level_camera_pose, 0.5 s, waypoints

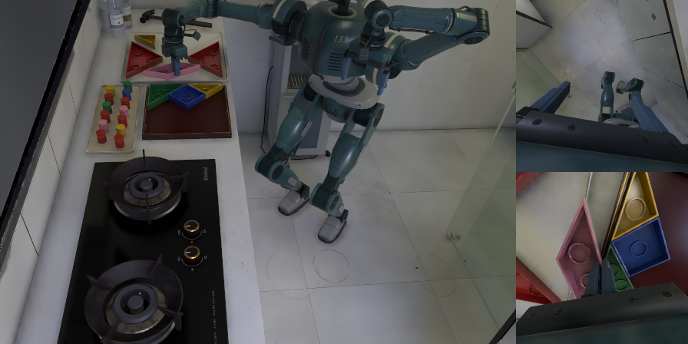R -250 934 1565, 1 100 1, 58 0 -81, 3. L 349 727 1209, 0 100 0, -78 0 62, 110. Base. Camera 1021, 4 67 74, 100 -6 0
R437733641501600501558500419003 L587682552500600500422500562110 B500500500

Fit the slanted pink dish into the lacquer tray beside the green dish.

R436733619500600500593500464000
